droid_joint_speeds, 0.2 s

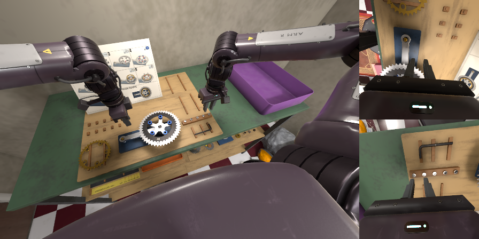R joints 130 55 -134 115 -72 15 -36, 434 -282 934, 0 0 -100, 0 100 0, 23. L joints 120 25 -117 104 -71 23 79, 466 92 962, 0 0 -100, 100 4 0, 22. Torso joints 688. Base. Camera 124 -24 1388, 53 -19 -83, -33 -94 0

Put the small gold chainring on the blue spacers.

[-0.02, -0.01, 0.00, -0.01, 0.01, -0.01, 0.00, 0.79, 0.16, 0.74, -0.29, 0.27, -0.05, -0.12, -0.35, 0.80, 0.006, 0.000, 0.000, 0.00]
